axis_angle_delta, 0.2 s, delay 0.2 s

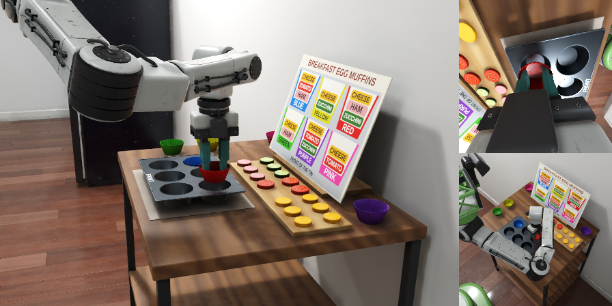R 682 0 76, 0 0 -100, -96 -28 0, 29. Base. Camera 699 -1043 442, 1 95 -31, 100 -1 0

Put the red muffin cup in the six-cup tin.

position: 0.0 0.0 -1.0; rotation: -0.71 0.48 -0.52 0.2; gripper: 3.2
base: 0.0 0.0 0.0
